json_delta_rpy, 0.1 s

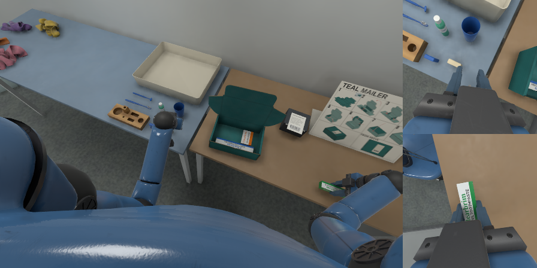R 392 -525 857, 4 24 -97, 98 -18 0, 31. L 524 242 934, 50 9 -86, 8 -100 -5, 36. Base. Camera 94 15 1671, 48 11 -87, 22 -98 0

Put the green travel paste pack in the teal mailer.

{"right": {"position": {"x": 5.8, "y": 11.1, "z": 2.8}, "rotation": {"roll": 0.4, "pitch": 0.4, "yaw": 0.3}, "grip": 0.27}}
